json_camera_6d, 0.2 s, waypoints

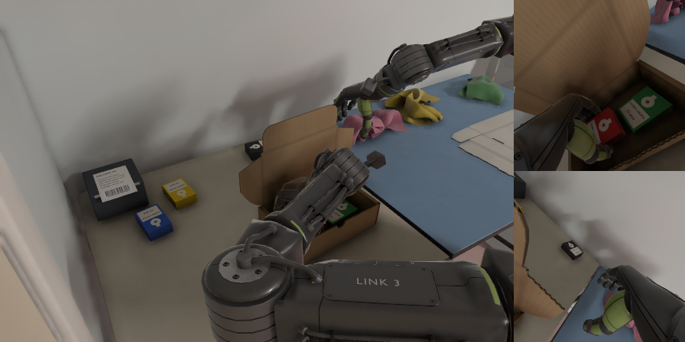R 229 -113 972, -3 76 65, -61 -53 60, 72, tips 15 4 125, 21 91 125, 4 90 126, -13 91 122, -28 93 108. L 100 103 829, 3 81 59, 54 48 -69, 50, tips 15 -12 124, 21 -76 126, 5 -77 125, -12 -76 121, -28 -90 109. Base. Camera 616, -3 -81 -59
{"right": {"position": [0.229, -0.113, 0.972], "rotation": [-0.795, 0.374, -0.477, -0.606, -0.527, 0.597], "gripper": 0.072, "thumb": [0.015, 0.004, 0.125], "index": [0.021, 0.091, 0.125], "middle": [0.004, 0.090, 0.126], "ring": [-0.013, 0.091, 0.122], "little": [-0.028, 0.093, 0.108]}, "left": {"position": [0.100, 0.103, 0.829], "rotation": [0.840, -0.337, 0.425, 0.542, 0.485, -0.686], "gripper": 0.050, "thumb": [0.015, -0.012, 0.124], "index": [0.021, -0.076, 0.126], "middle": [0.005, -0.077, 0.125], "ring": [-0.012, -0.076, 0.121], "little": [-0.028, -0.090, 0.109]}, "base": [0.000, 0.000, 0.000]}

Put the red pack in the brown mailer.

{"right": {"position": [0.229, -0.113, 0.972], "rotation": [-0.795, 0.375, -0.477, -0.606, -0.527, 0.596], "gripper": 0.072, "thumb": [0.015, 0.003, 0.125], "index": [0.021, 0.090, 0.125], "middle": [0.004, 0.091, 0.126], "ring": [-0.013, 0.091, 0.122], "little": [-0.028, 0.093, 0.108]}, "left": {"position": [0.100, 0.118, 0.839], "rotation": [0.839, -0.338, 0.426, 0.543, 0.485, -0.685], "gripper": 0.035, "thumb": [0.014, -0.026, 0.123], "index": [0.021, -0.068, 0.125], "middle": [0.005, -0.074, 0.125], "ring": [-0.012, -0.074, 0.121], "little": [-0.027, -0.090, 0.109]}, "base": [0.000, 0.000, 0.000]}
